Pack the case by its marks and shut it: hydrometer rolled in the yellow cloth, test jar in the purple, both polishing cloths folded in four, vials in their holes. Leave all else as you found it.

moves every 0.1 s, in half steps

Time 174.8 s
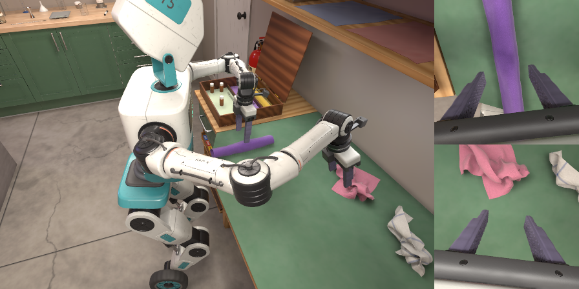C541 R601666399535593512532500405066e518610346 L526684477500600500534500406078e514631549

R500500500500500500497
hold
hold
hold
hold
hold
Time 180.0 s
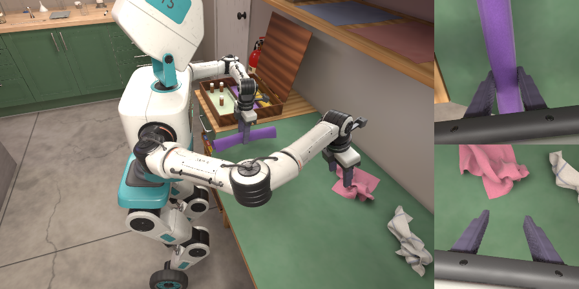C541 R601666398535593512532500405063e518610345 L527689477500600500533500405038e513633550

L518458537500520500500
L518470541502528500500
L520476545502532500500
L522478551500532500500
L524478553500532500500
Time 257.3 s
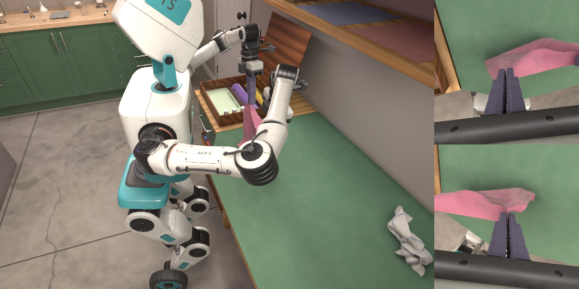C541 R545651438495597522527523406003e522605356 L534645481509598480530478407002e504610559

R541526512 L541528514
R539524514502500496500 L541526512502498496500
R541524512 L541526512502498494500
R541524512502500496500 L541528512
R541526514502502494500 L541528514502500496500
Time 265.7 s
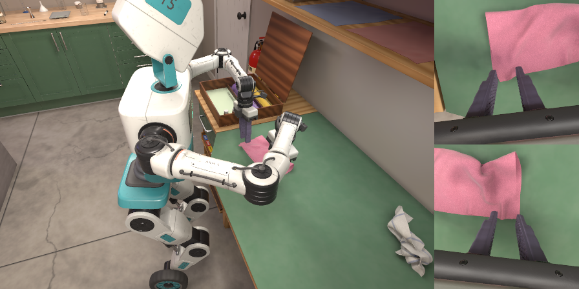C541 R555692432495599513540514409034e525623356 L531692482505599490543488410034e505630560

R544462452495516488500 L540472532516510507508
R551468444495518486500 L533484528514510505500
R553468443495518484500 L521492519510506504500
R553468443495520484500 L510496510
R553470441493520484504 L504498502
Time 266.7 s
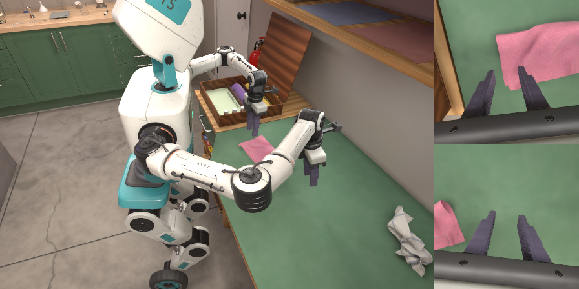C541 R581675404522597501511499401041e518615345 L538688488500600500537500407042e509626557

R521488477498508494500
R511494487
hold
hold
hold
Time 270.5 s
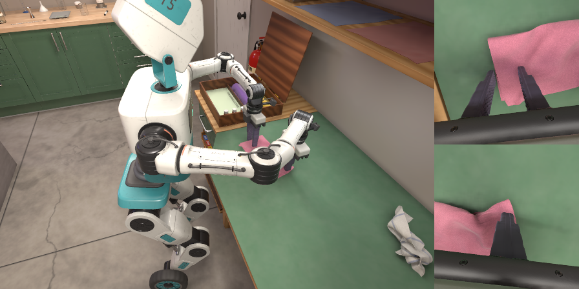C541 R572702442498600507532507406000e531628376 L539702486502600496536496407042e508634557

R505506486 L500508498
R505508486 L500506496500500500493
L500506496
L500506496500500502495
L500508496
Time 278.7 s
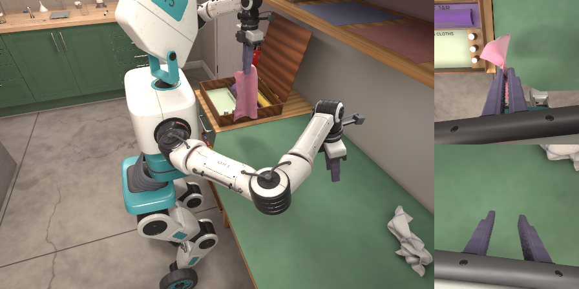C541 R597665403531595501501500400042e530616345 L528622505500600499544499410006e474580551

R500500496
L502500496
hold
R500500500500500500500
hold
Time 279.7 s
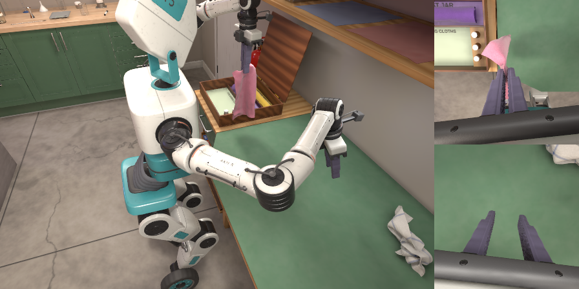C541 R598665405531595501503500400042e531616346 L527622506500600500545500411006e473580551

hold
hold
hold
hold
hold
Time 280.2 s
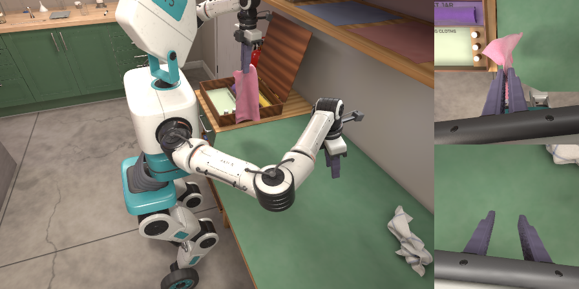C541 R598665405531595501503500400042e531616346 L527622506500600500545500411006e473580551

hold
hold
hold
hold
hold
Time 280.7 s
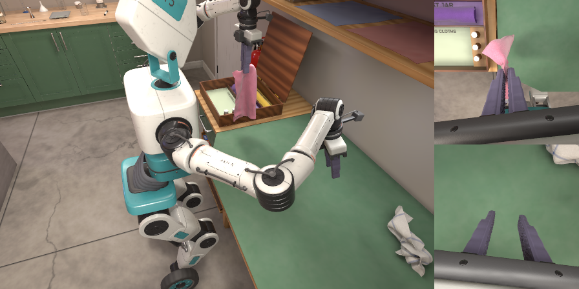C541 R598665405531595501503500400042e531616346 L527622506500600500545500411006e473580551

hold
hold
hold
hold
hold
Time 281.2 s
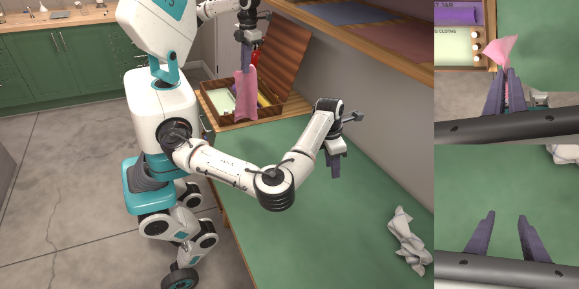C541 R598665405531595501503500400042e531616346 L527622506500600500545500411006e473580551

hold
hold
L498500502
L495496518500498500500e484492507
L490490537500494500500e469486513
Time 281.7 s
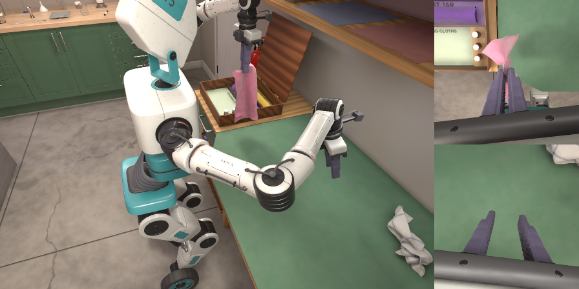C541 R598666405531595501503500400042e531616346 L527622507500600500545500411006e472579552

L483486555500492500500e463492524
L477484567500492500500e461500532
L474486581500490500500e449496532
L472488587502490500500e445496531
L472492585502490500500e447498526
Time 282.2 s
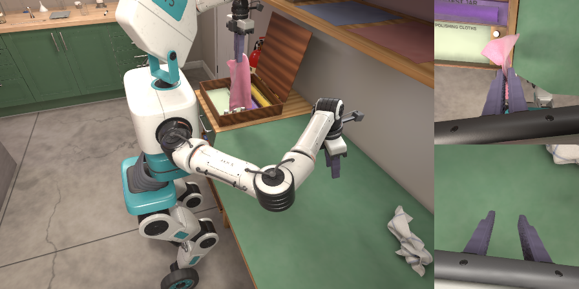C541 R598666405531595501503500400042e531616346 L521618526500600500553499415006e459578560

L474498579500492502500e453502526
L474502579500494502500e459512528
L474506583502494500500e457512526
L472508585502492500500e455510522
L472506583502492500500e461514522
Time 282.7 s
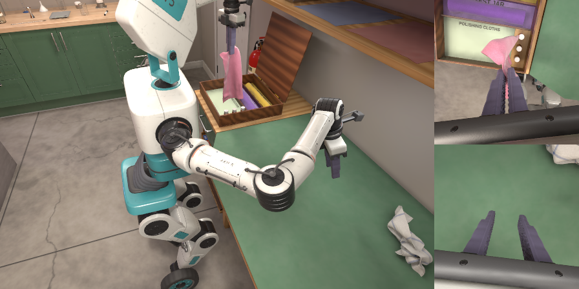C541 R598666405531595501503500400042e531616346 L513619549500600500559500419006e446581567

L474508583502494500500e467522524
L474510583502494500500e471524523
L474514583500494500500e473526521
L474520581500494500500e475526521
L474528579e475528521
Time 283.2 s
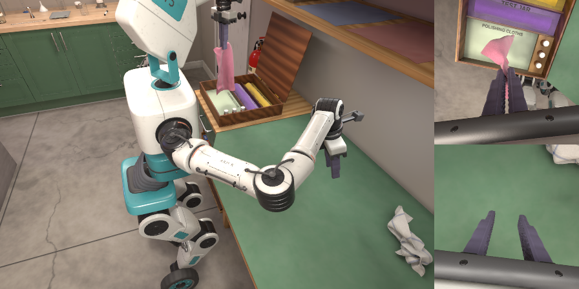C541 R598665405531595501503500400042e531616346 L505622572500600499563499423006e438588573

L474532577502496502500
L475536575
L477540573502498500500
L479538567502498500500
L483530555500498500500
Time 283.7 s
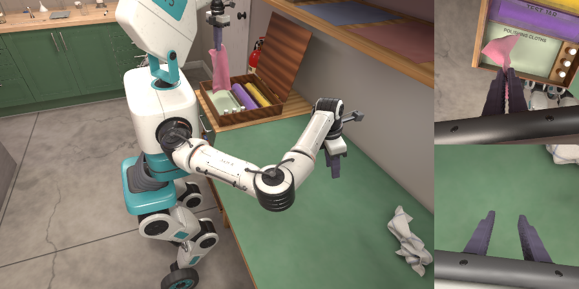C541 R598665405531595501503500400042e531616346 L499632592500600500565500424006e432596578

L488522541500498500500
L491516528
L495508516
L498502504502500500500
hold
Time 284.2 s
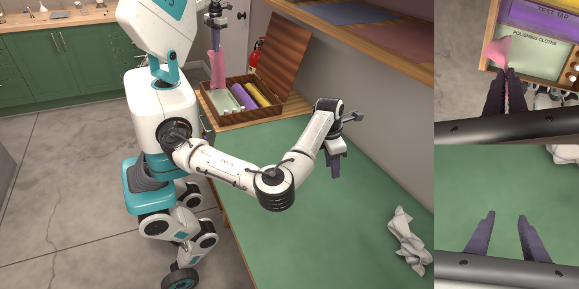C541 R598665405531595501503500400042e531616346 L496636599500600500566500425006e431599579

hold
hold
L504506492e496496498
L507514482500502500500
L509522472
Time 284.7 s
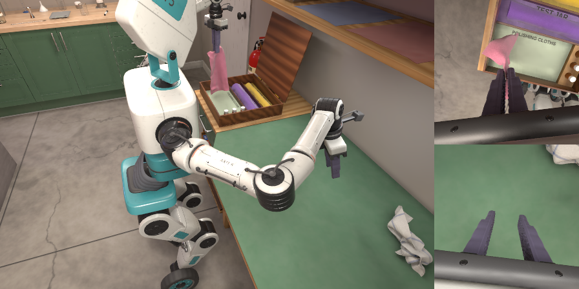C541 R598665405531595501503500400042e531616346 L497637597500600500565500424006e430599579

L512528465498504500500
L514530459498506500500
L516530455500506498500
L514528455500508498500
L512526459500510500500
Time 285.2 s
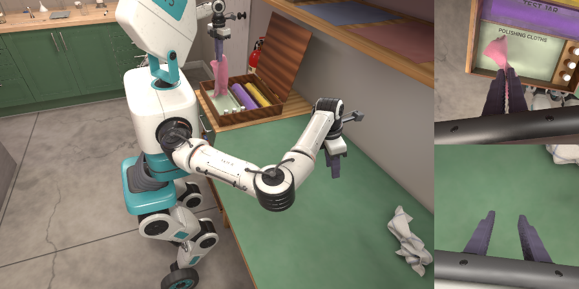C541 R598665405531595501503500400042e531616346 L501645586500600500561500421006e430601580

L514526459498510500500
L516524455498510500500e506494498
L514524455500512500500
L514524455500512500500
L516526453498510500500
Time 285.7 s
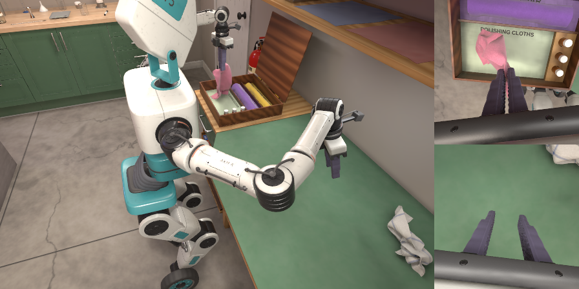C541 R598665405531595501503500400042e531616346 L505652574500600500553500415006e432601580

L516526453498510500500
L516524455500510500500
L516524455500508498500
L514524453500506498500
L514524453500506500500e520490493
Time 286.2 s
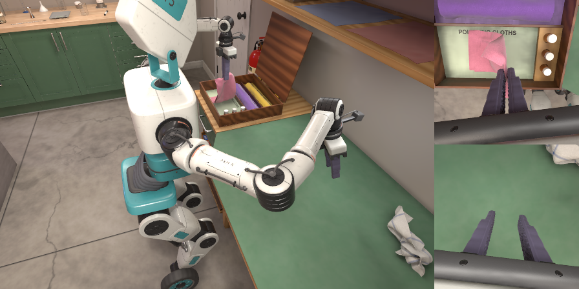C541 R598665405531595501503500400042e531616346 L509659561500600500546500411006e437600580

L516522453498506500500e524486491
L516522453498506500500
L516524455500506500500
L516524455500506500500
L516522453498506498500
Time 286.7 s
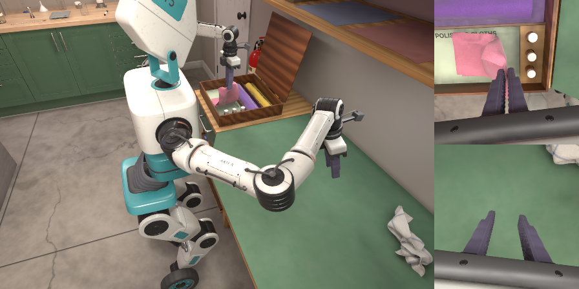C541 R598665405531595501503500400042e531616346 L514666549500600501540501409006e445598577

L514522453498506498500
L512520459500506500500
L513518467500506500500
L509512476e518492491
L505508482
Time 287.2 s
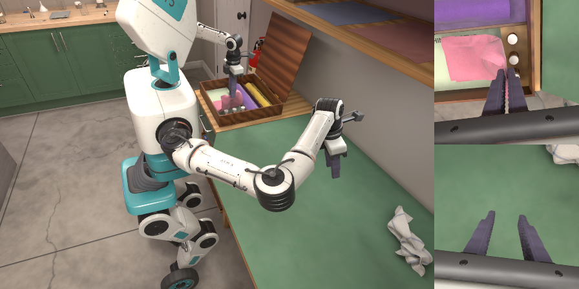C541 R598666405531595501503500400042e531616346 L517671538500600500536500407006e452596575

L504504490500502500500
hold
hold
hold
L499500488498502500500
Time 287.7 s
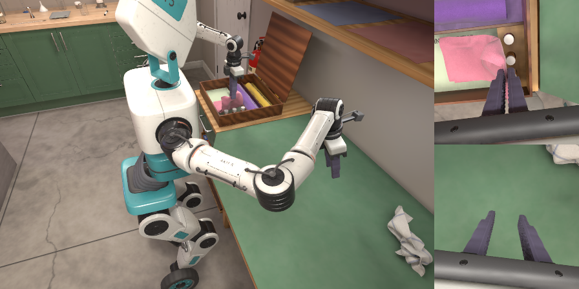C541 R598665405531595501503500400042e531616346 L518671537500600500535500406006e453596574

L501500476498504500500
L503500472500504500500
L503502474500504500500
L501502484
L500500496
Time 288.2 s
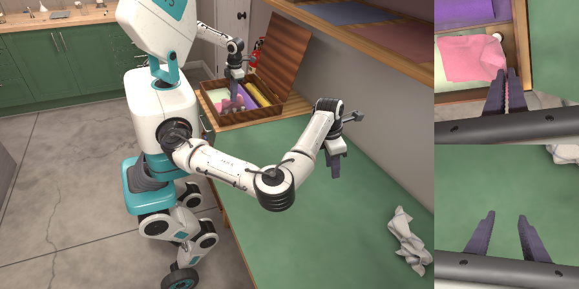C541 R598666405531595501503500400042e531616346 L518672531500600500532500405006e456595573

L496500510
L491504524
L488506539
L484508547e467512516
L484510553e465512516
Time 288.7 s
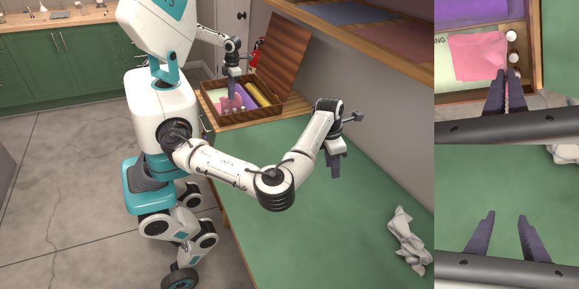C541 R598666405531595501503500400042e531616346 L515673540500600499532499405006e450598576

L485512555
L484520553
L484526551
L486532549
L486536545
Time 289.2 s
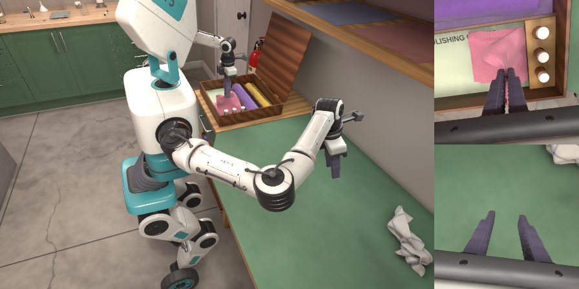C541 R598665405531595501503500400042e531616346 L511680554500600499532499405006e441604580

L488542541e481536513
L492546534
L493544526
L495538518
L497530512
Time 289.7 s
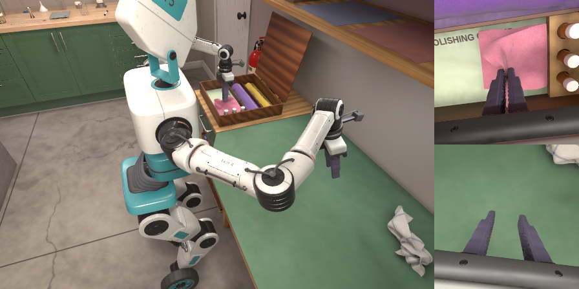C541 R598666405531595501503500400042e531616346 L509691562500600499532499405006e437612583

L498522508
L498512504
hold
hold
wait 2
L502508504500504500500
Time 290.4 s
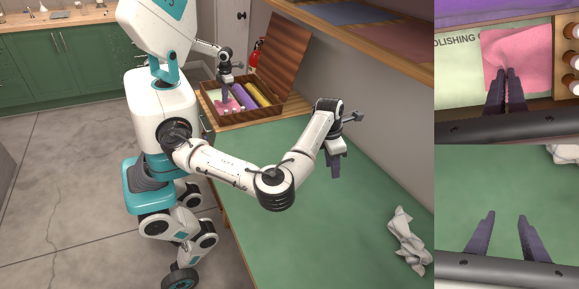C541 R598666405531595501503500400042e531616346 L508693562500600499532499405006e437613583

L502516508500506500500
L500520510502508500500
L500518510502508500506
L498510510
L497504512500500500518
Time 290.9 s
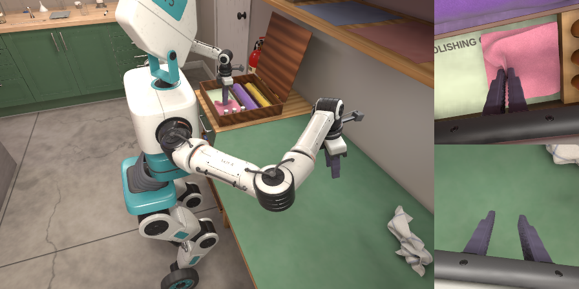C541 R598666405531595501503500400042e531616346 L509697565500600500526500403006e437614583

L497500512500500500500
L497500512500500500530
L496500510
L496500510500500500512
L497500512
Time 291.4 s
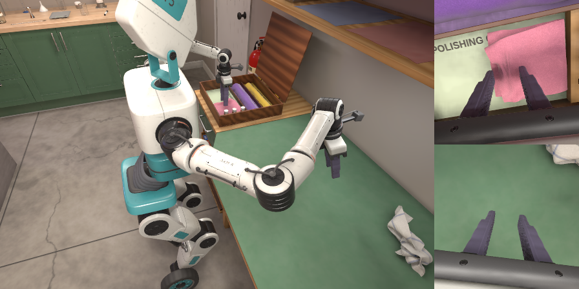C541 R598665405531595501503500400042e531616346 L508698568500600500526500404045e436615584

L497500512
hold
hold
hold
hold
hold
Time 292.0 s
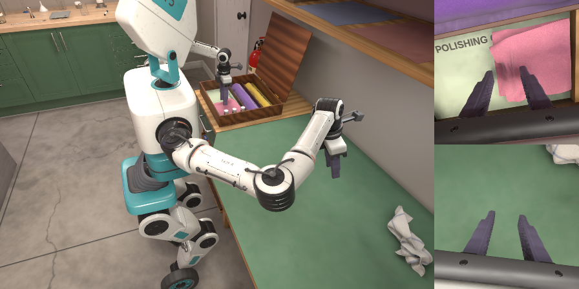C541 R598665405531595501503500400042e531616346 L507698570500600500526500404048e435615584

R509504486500502500500 L500480500
R519510467500504498500 L500458500
R526516451500506498500 L502440496
R533518442500508498503 L504432490500500500496
R539520436500508498500 L511438471500498500500
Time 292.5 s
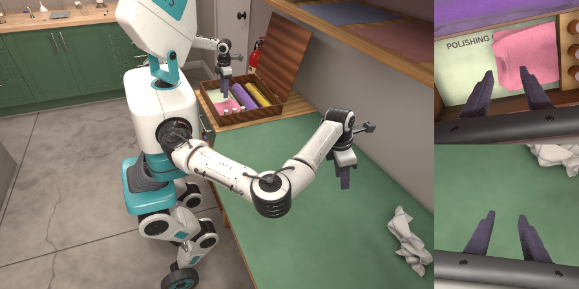C541 R604669394532595499497500400042e530618343 L508684568501600500527500404048e434613583

R541524430500508496504 L516450447500496500491
R541524428500510496500 L521462429500496500500
R541522428500510496505 L524470423500496500497e547464484
R541522430498510496500 L525476429500496502500
R541522428498510496500 L521480439
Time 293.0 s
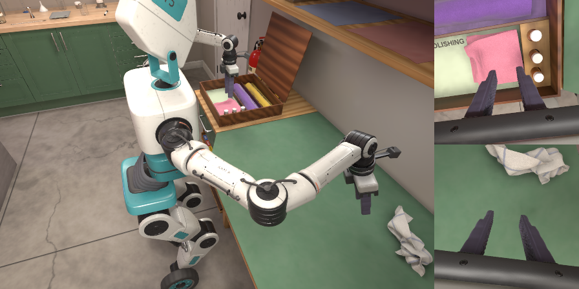C541 R616675374535594496489500401047e527621340 L514675549500600501530501405036e444605580

R541522428500510498500 L516486453498498500500
R541522430500510498500 L510490465
R537518440498508496500 L505494482
R530516451498506496503e504496506 L502498494498500500497
R522512461500506496500e504496504 L500500500500498500497
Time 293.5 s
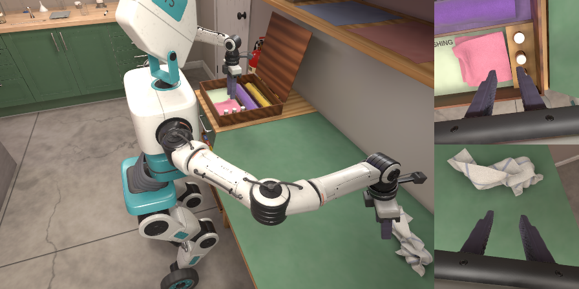C541 R625681358536593493481500402047e529622342 L516673543500600500531500405036e449602578

R517506473
R507506486 L500500500500500500500
R502502496
hold
hold
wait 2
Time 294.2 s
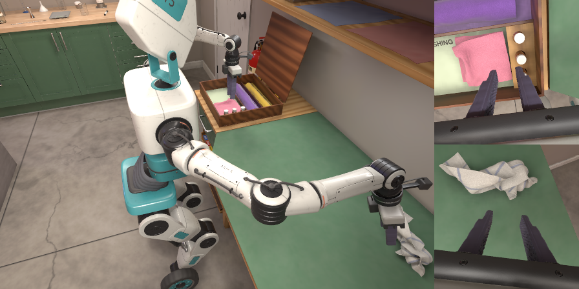C541 R627682355537593493480500402050e529623342 L516673543500600500532500405033e449602578

R506506498
R514516493500500500496
R522526491
R526530489498500498493
R528532489
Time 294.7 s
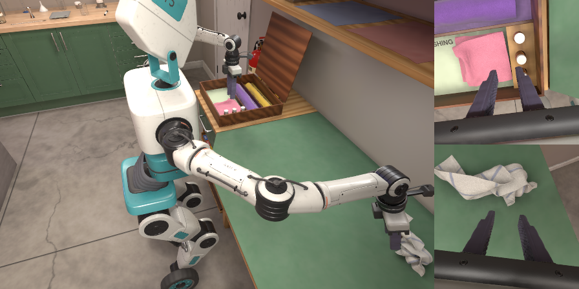C541 R632687353537592492480500402043e532624345 L516673543500600500532500405033e449602578

R529536487
R530538489500502498500
R526538491
R520536493
R516532497
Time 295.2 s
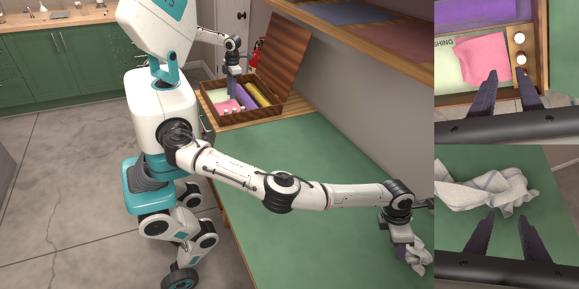C541 R639698350538592492479500402043e538629354 L516673543500600500532500405033e449602578

R512524497
R508518498
hold
R502502502
hold
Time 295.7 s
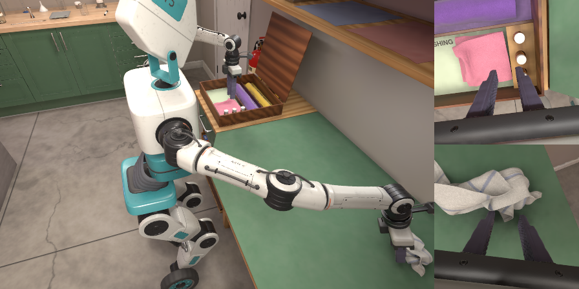C541 R640701350538592492479500402043e540631357 L516673543500600500532500405033e449602578

R500500500
hold
R502504498
R502506500
R502506502
R500504500500500500493
